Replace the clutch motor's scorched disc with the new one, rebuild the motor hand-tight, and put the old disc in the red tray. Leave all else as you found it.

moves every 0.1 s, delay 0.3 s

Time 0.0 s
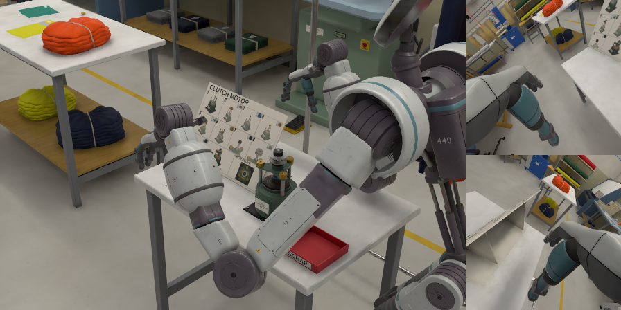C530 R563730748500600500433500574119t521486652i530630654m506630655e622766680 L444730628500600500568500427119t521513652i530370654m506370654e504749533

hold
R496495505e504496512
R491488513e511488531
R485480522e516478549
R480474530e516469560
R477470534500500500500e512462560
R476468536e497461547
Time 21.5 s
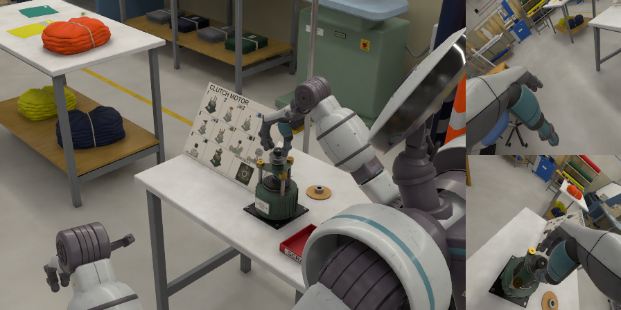C530 R535730663500600500432500574047t521524654i533591654m509591655e621744586 L412730491500600500569500427119t521513652i530370654m506370654e472749398

R479500511t501512499
R475500499t505513499
R478500486t508511499
R487500477t510504500
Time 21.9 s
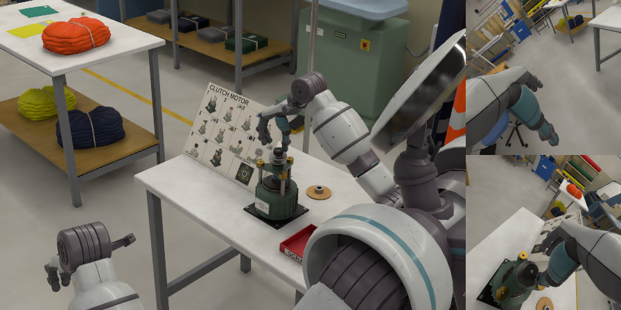C530 R533730672500600500432501574053t516518653i533591654m509591655e618740589 L412730492500600500569500427119t521513652i530370654m506370654e472749398

R502500476t508498501
R513500480t502495501
R521500491t498494501
R522501502t496494501
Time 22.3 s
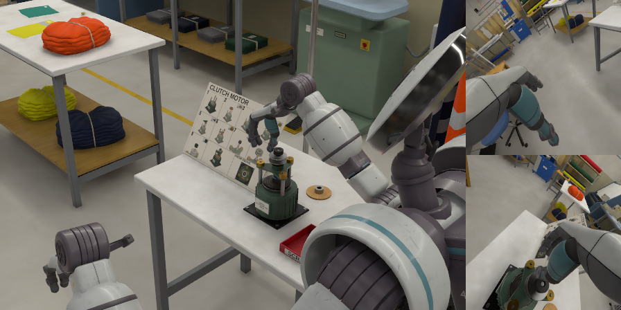C530 R526730667500600500432500573039t523531652i533591654m509591655e613740589 L411730491500600500569499427119t521513652i530370654m506370654e472749398

R518500514t495494501
R511501522t492497500
R500500525t492502499
R488501522t494508499
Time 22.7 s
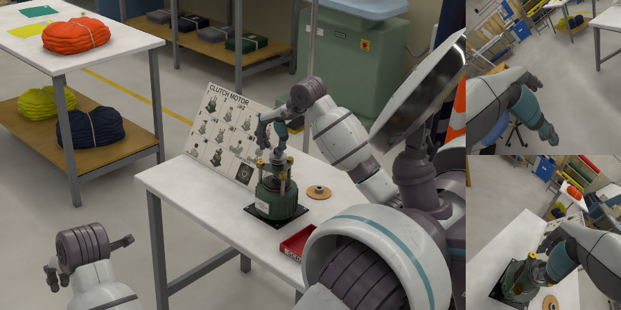C530 R533729664500600500433500574047t527523654i533591654m509591655e619744586 L412730491500600500569500427119t521513652i530370654m506370654e472749398

R479500512t498510499
R475499499t502511499
R479499486t506510500
R487500478t510505501
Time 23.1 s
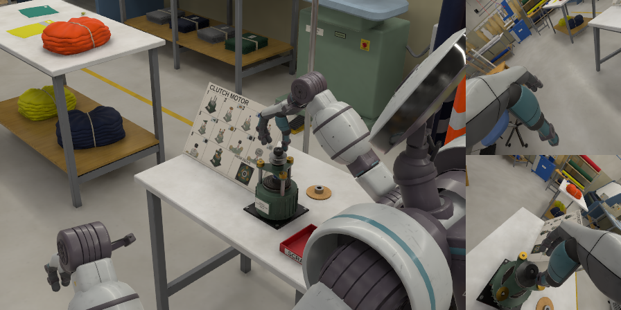C530 R533729672500600500433500574053t515518653i533591654m509591655e618740589 L412730492500600500569500427119t521513652i530370654m506370654e472749398

R501501476t511498501
R512501480t508493501
R521501491t504491501
R524501500t500490502
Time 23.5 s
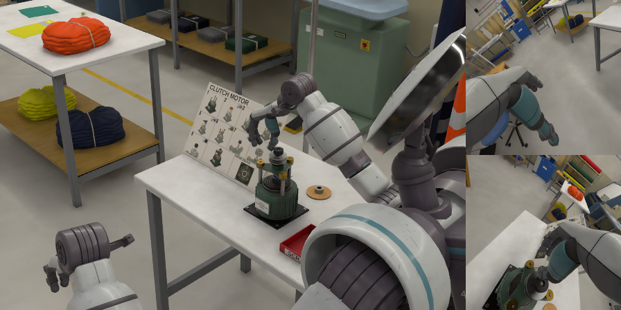C530 R526729667500600500432500573037t519534652i533591654m509591655e613740589 L411730491500600500569499427119t521513652i530370654m506370654e472749398

R521500499t498493501
R515501494t495496501
R507501493t496499500
Rt497501500
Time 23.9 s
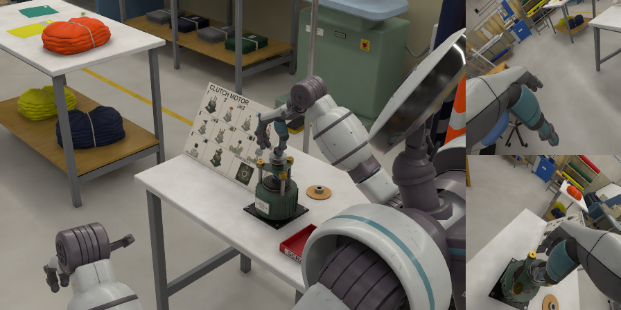C530 R534729663500600500433500574047t527524654i533591654m509591655e619743586 L412730491500600500569500427119t521513652i530370654m506370654e472749398

R500499500t498503499
hold
hold
hold
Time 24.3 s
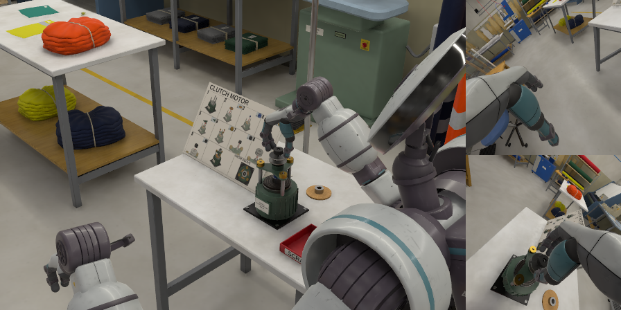C530 R537729661500600500433500574048t522523654i533591654m509591655e622745585 L412730491500600500569500427119t521513652i530370654m506370654e472749398

hold
R501500500
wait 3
R500500500500509500500t500502500i500497500m500496500
R500501500500518500500t500504500i500496500m500495500e488505494
R499501500500523500500i500496500m500495500
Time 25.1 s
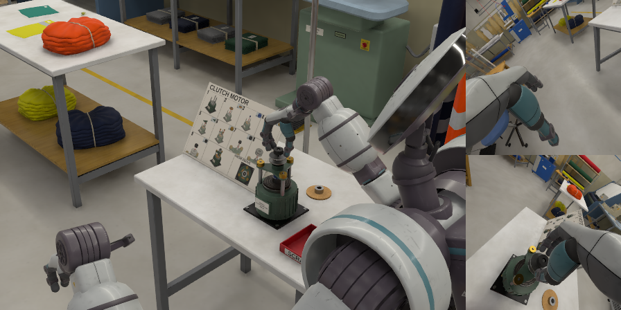C530 R537729661500600500433500574046t521525653i533591654m509591655e622745585 L412730492500600500569500427119t521513652i530370654m506370654e472749398

R499501500500525500500t500504500i500496500m500495500
R499500500500525499500t500503500i500496500m500495500
R499500500501525499500t500503500i500496500m500495500
R499500500501525499500t500504500i500496500m500494500
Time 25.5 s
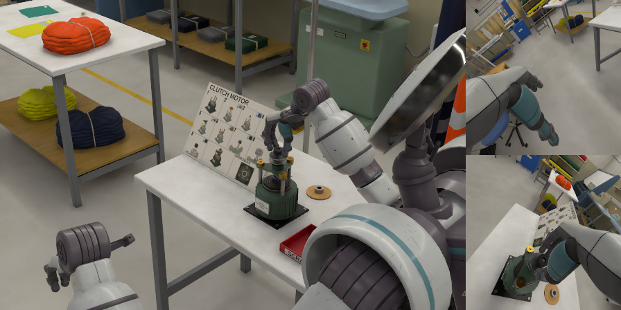C530 R537730661500600500449500586039t521528653i533588654m509587655e619747583 L412730492500600500569500427119t521513652i530370654m506370654e472749398

R499500499500523499500t500504500i500496500m500494500
R499500499500514499500t500504500i500496500m500498500
Rt500504500i500496500m500500499
R500500500500501500500t500499500i500496500
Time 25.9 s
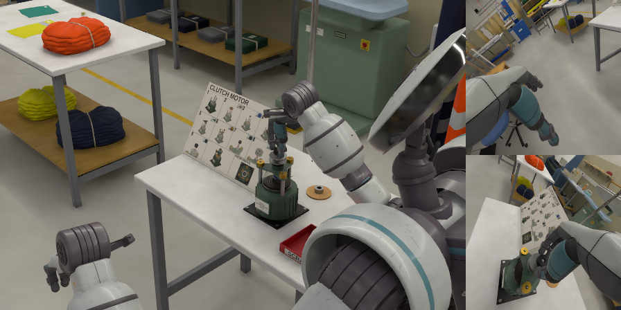C530 R537730662500600500483500599030t522531653i533583654m509580655e612747582 L412730492500600500569500427119t521513652i530370654m506370654e472749398

R500500500t500504499i500498499m500495498
Rt501513497i499494498m500490497
R500500499500497500500t502519494i499492497m499489496
R500500499500481500500t502521494i499491497m499488496
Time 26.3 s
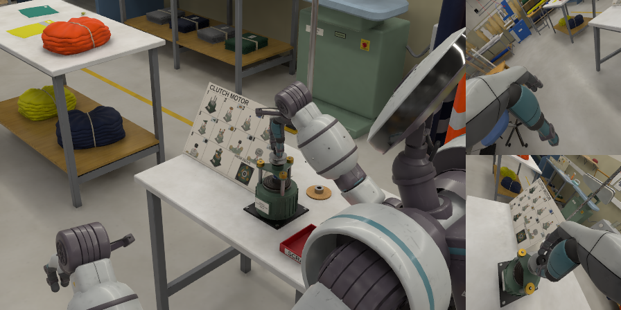C530 R537730661500600500495500600025t522534653i534579655m509580655e609747581 L412730492500600500569500427119t521513652i530370654m506370654e472749398

R500500499500463500500t502523493i499490497m499487495
R500500500500453500500t500519494i499491497m500489496
R500500500499451501500t497522493i498488497
R499500499499451501500t495523492i497486496m500490496
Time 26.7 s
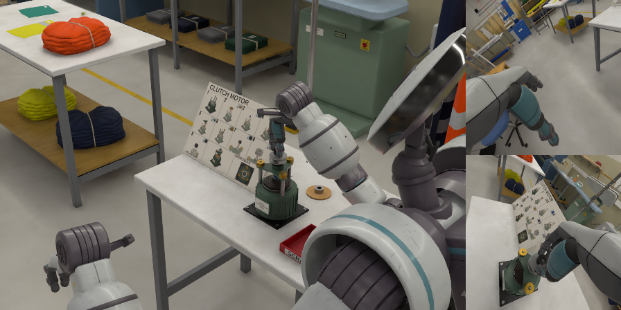C530 R537730661500600500485500599022t523536653i534579654m509578654e611747582 L411730492500600500569500427119t521513652i530370654m506370654e472749398

R498500498499451501500t493522493m500492497
R497499497499451501500t489521493i498484495m501495497
R497499497498454501500t484520493m501497498
R497497495498469501500t480519493i499481494m502500499
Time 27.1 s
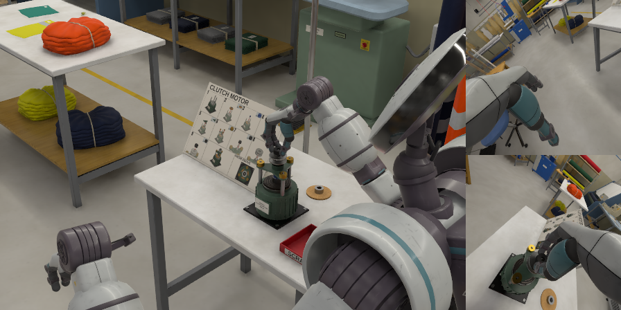C530 R538730662501600501426501568017t531539652i534581655m508573653e623744586 L412730492500600500569500427119t521513652i530370654m506370654e472749398

R497495494499486500500t475518493m502503501
Rt484518494i499483495m501500499
hold
R497495494500497500500
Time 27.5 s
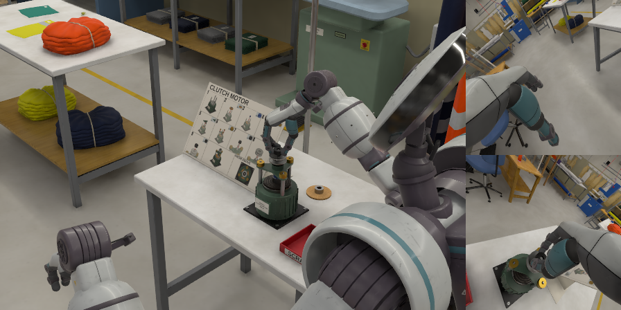C530 R538730663500600500402500518011t541542651i533583655m507565651e626736593 L412730492500600499569499427119t521513652i530370654m506370654e472749398

Rt498522493i497489497m501491496
Rt503523492m501490495
R498497497
R498494497t504523492
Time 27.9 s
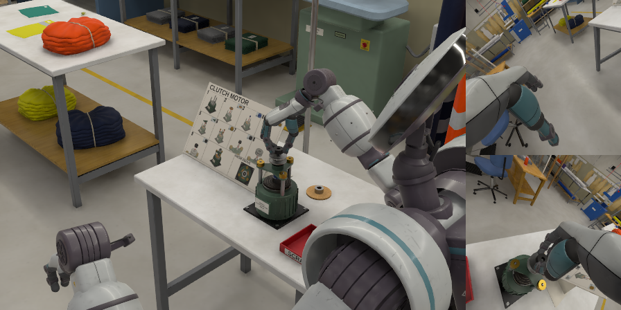C530 R537729662500600501401500514018t527539652i535579654m507575654e625736593 L412730491500600500569500427119t521513652i530370654m506370654e472749397

R498490497
R499488497
R499492498t502522492i497487496m500489495
hold
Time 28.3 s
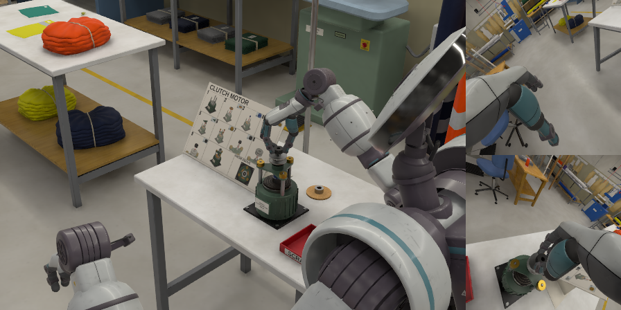C530 R537728662500600500401500513018t529539652i534580655m508574653e625735593 L412730492500600500569499427119t521513652i530370654m506370654e472749398

R501501501
hold
hold
hold
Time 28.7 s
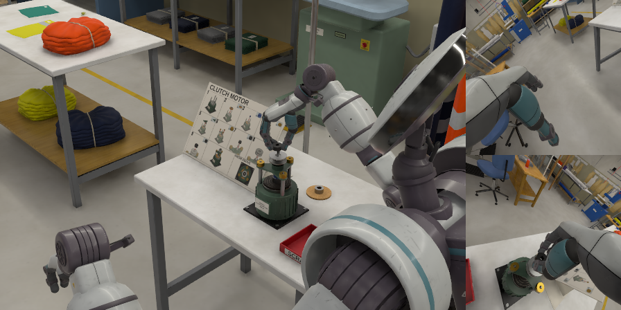C530 R536725661500600500401500513015t536541652i534582655m508571652e624734594 L411730491500600500569500427119t521513652i530370654m506370654e472749397

hold
R499499500
Rt497520494i498485496m500493497
hold
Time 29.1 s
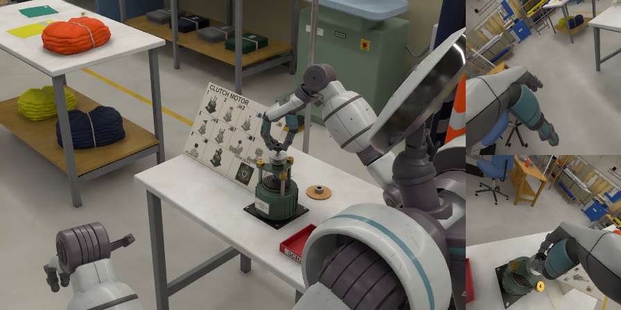C530 R537725661500600500401500513015t537541651i533582655m508570652e624734594 L412730492500600500569500427119t521513652i530370654m506370654e472749398

hold
hold
R495500487500501500500t495513496i498488497m501496498
R490499473500502500500t495512496i498489497m501497498e496513489
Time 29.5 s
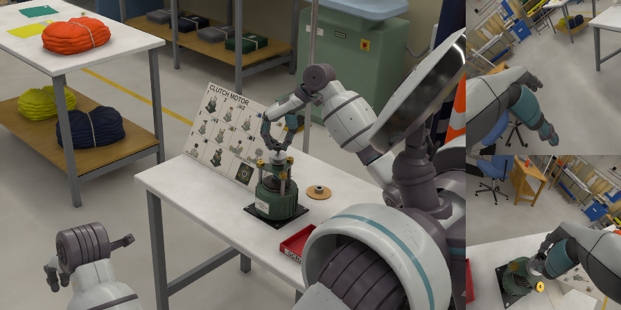C530 R537725661500600500401500513014t537541652i534582655m507570652e624734594 L412730492500600500569500427119t521513652i530370654m506370654e472749398

R484501458500504500500e493519484
R480503450500505500500t496515495i498487496m500495497e494522481
R479516448500506500500t497518494i498486496m500493497e496527477
R481528453500506500500t497520493i498485496m500492496e500529473
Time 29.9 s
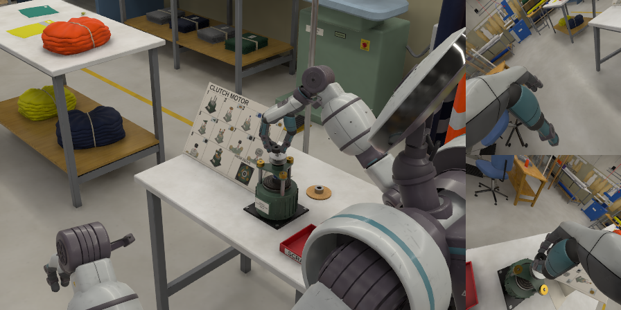C530 R535725656500600500401500515015t537541652i534582655m508571652e624737592 L412730492500600500569499427119t521513652i530370654m506370654e472749398

R486543465499506500500e505531469
R491552479499506500500t497520493e510529469
R496559490500505500500e514527469
R499561496500505500500
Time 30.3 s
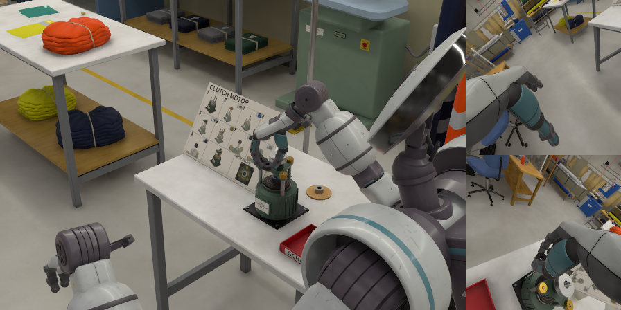C530 R526731636500600501403500523015t537541652i534582655m508570652e622747583 L412730491500600500569499427119t521513652i530370654m506370654e472749398

R500561499500505500500
R500560500500505500500
R500556500500504500500
R500549500501504501500
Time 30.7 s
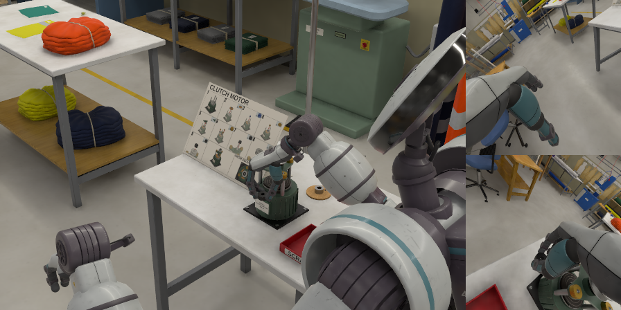C530 R524754630500600500405500531014t538541651i534582655m508570652e627759570 L412730492500600500569500427119t521513652i530370654m506370654e472749398

R500536500501503501500e504511482
R500523500
R500515500
R500512500t495513496i498488496m500496498
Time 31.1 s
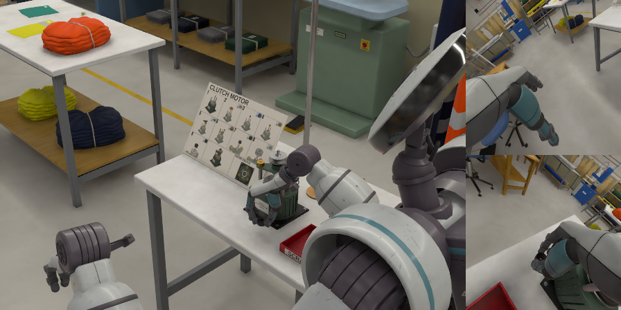C530 R524778630500600500407501537014t538541651i534582655m508570652e632765560 L412730492500600500569500427119t521513652i530370654m506370654e472749398

R500507500t494511497i498489497m500497498
Rt494512497
Rt496515496i498488497m500495498
Rt498519494i498487496m500494497
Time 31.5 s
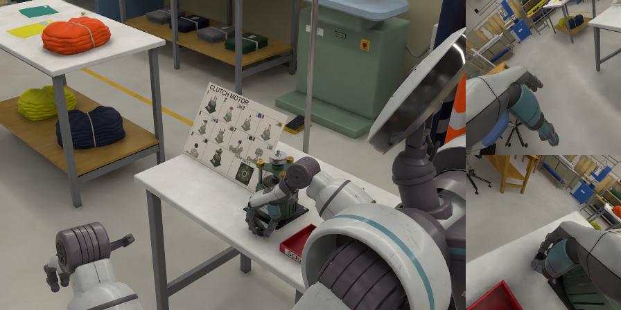C530 R524786630500600500407500538015t538541651i534582655m508570652e633767557 L412730492500600500569500427119t521513652i530370654m506370654e472749398

Rt498515495i498490497m500495497
R500501500t499505499i499497499m500498499
R500499500500499499500t499499500i500501500m500501500
R500498500500500499500t499499500
